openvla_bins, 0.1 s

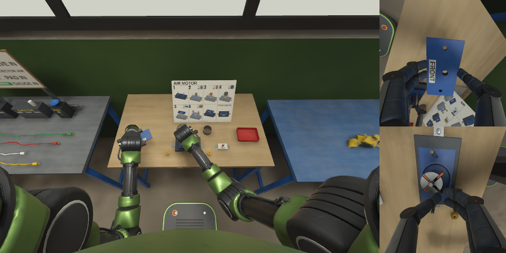R -39 95 936, 0 53 85, 16 84 -52, 3, tips 0 -11 146, 12 9 147, -12 10 147. L -282 62 851, -5 23 97, -42 -89 19, 53, tips 0 35 145, 12 -35 146, -12 -35 147. Base. Head 0 58. Camera 927, 0 -53 -85

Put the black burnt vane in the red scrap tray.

128 128 129 128 127 128 7 128 128 128 128 128 128 128 128 128 128 128 128 128 128 128 78 128 128 128 128 128 128 128 128 128 128 128 128 128 128
